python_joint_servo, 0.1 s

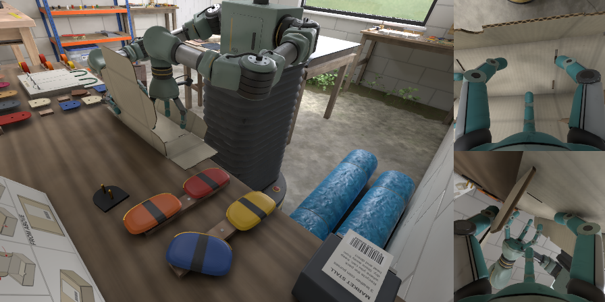R joints 58 41 -57 81 -79 80 -5, 540 -106 853, -4 90 -44, -100 -6 -2, 101, tips 0 -62 147, 42 31 147, -53 31 147. L joints 83 18 -79 93 -137 120 148, 501 41 846, -1 -3 -100, -42 91 -2, 89, tips 0 57 149, 43 -25 150, -43 -25 150. Torso joints 261. Base. Camera 865 664 1242, -59 -55 -59, -71 70 6
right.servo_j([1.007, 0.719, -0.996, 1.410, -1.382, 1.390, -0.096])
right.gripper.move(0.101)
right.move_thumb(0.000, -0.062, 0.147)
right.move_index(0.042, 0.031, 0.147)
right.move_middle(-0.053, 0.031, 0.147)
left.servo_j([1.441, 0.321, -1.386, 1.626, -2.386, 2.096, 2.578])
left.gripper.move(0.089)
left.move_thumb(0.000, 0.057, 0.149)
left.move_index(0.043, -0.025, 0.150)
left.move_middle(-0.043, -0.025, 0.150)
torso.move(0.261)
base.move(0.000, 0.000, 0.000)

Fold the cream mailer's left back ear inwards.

right.servo_j([0.981, 0.715, -0.994, 1.403, -1.380, 1.377, -0.127])
right.gripper.move(0.124)
right.move_thumb(0.000, -0.059, 0.148)
right.move_index(0.083, 0.038, 0.138)
left.servo_j([1.483, 0.420, -1.331, 1.721, -2.346, 2.089, 2.525])
left.gripper.move(0.087)
left.move_thumb(0.000, 0.067, 0.146)
left.move_index(0.054, -0.031, 0.147)
left.move_middle(-0.055, -0.031, 0.147)
